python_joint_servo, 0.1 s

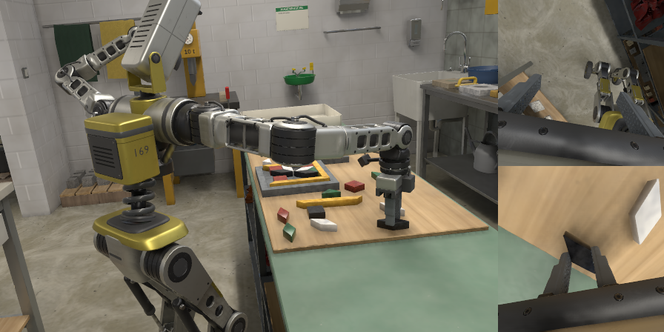R joints 89 105 -97 89 -90 82 -108, 263 -612 904, 0 0 -100, 100 4 0, 30. L joints 169 72 -128 115 -55 115 -137, 281 339 1179, 0 0 -100, 0 -100 0, 110. Torso joints 399. Base. Camera -665 -974 1368, 71 63 -31, 64 -76 -8
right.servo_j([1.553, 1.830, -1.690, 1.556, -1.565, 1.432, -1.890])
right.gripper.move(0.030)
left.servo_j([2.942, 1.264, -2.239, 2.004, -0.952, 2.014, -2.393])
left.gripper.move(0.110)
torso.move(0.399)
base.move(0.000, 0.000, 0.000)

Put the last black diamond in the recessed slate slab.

right.servo_j([1.561, 1.838, -1.630, 1.563, -1.568, 1.498, -1.889])
right.gripper.move(0.021)
